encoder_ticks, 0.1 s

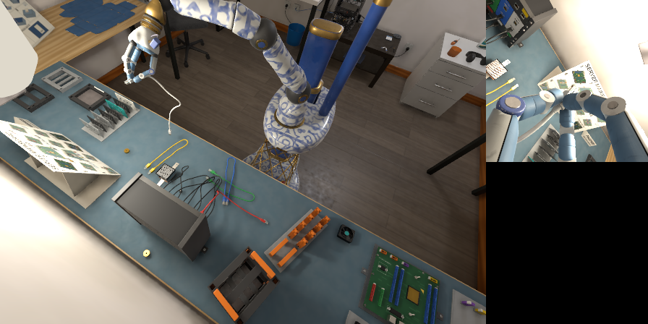R joints 47 32 -25 51 59 75 -5, 518 -463 468, 78 -6 -63, 24 -89 39, 5, tips 0 -14 145, 4 1 141, -13 7 146. Torso joints 514. Base. Camera 915 93 953, -49 -18 -85, -44 89 7
2582,2415,1760,2628,2718,2898,1996,5,0,-14,145,4,1,141,-13,7,146,514,0,0,2048

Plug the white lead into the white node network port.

2582,2415,1760,2629,2718,2898,1996,0,0,-10,143,8,4,144,-9,1,143,514,0,0,2048
